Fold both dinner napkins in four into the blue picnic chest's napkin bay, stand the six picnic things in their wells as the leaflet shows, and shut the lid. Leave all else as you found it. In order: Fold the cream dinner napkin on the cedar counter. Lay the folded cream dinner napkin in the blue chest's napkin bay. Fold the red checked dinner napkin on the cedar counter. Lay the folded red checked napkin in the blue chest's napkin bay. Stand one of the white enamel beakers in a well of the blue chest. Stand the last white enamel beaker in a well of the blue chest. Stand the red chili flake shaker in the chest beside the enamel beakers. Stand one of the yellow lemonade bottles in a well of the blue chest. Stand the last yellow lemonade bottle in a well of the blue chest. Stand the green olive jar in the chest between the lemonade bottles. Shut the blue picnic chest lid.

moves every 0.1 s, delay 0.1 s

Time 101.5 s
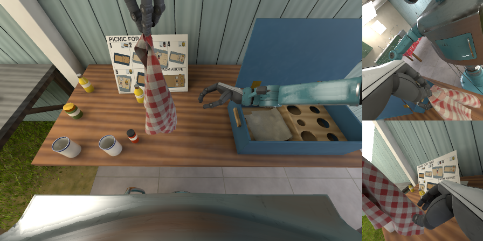C557 R519599333414534462459500591022t515529624i521565625m504566625e608541289 L481530324500600500417500556000t518461625i522448626m504458623e414513301 E500557

hold
L500500500500500501500
hold
hold
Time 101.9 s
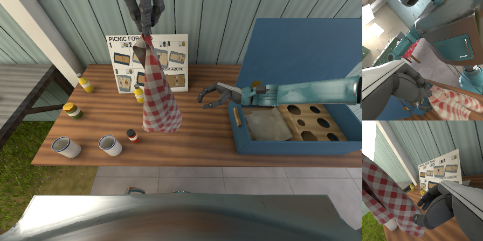C557 R519599333415534460458500591022t515529624i521565625m504566625e607541289 L480530323500600500418500558000t518461625i522448626m504458623e414513301 E500557

hold
hold
hold
hold
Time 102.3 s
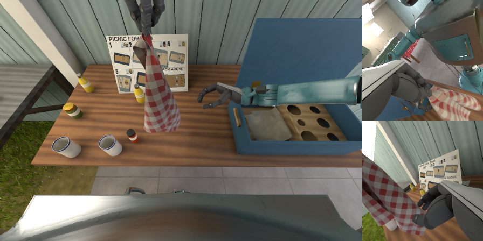C557 R519599333415534460458500591022t515529624i521565625m504566625e607541289 L480530323500600500418500558000t518461625i522448626m504458623e414513301 E500557

hold
hold
hold
hold
